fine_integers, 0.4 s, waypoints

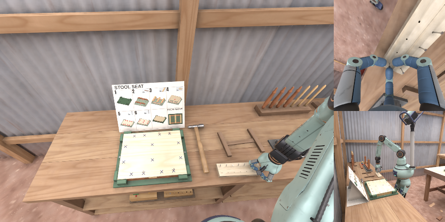R 275 -291 803, 0 0 -100, 100 -4 0, 16, tips 0 -16 132, 14 8 133, -14 8 132. Base. Head -5 48. Camera 48 203 1564, 67 -6 -74, -9 -100 0
27465,-29075,80306,-22608,-21751,11,1564,0,-1560,13242,1388,784,13278,-1383,789,13229,0,0,0,-859,8386

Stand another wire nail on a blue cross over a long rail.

27459,-29108,80222,-22640,-21722,6,684,0,-1060,13242,888,584,13278,-983,589,13229,2,16,0,-860,8386
